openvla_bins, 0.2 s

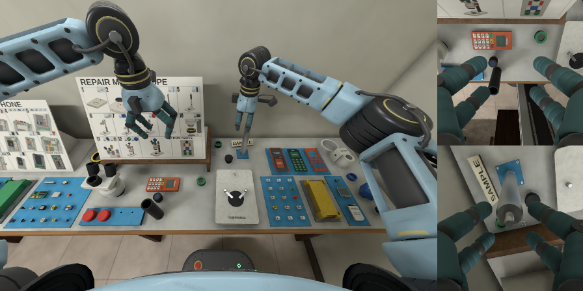R 96 -82 562, 0 64 77, -25 75 -62, 35, tips 19 -25 131, 19 25 131, -19 25 131, -19 -25 131. L -169 -43 403, 0 64 77, 100 0 0, 45, tips 19 31 131, 19 -30 131, -19 -30 131, -19 30 131. Base. Head 0 50. Camera 1369, 0 -64 -77

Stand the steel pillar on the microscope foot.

128 128 128 128 128 128 42 128 138 128 128 119 128 128 119 128 128 137 128 128 128 128 128 128 128 102 128 128 128 128 128 128 128 128 128 128 128 128 128 128 128 128 128
